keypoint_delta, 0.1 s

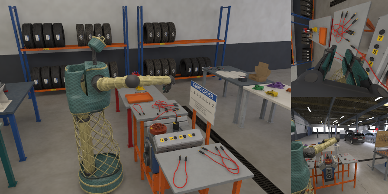R 206 767 2134, -14 70 70, 7 71 -70, 28. Base. Camera 1128, 0 37 93, 100 1 0

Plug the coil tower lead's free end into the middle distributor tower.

R478514529517492506496493508 B500500500
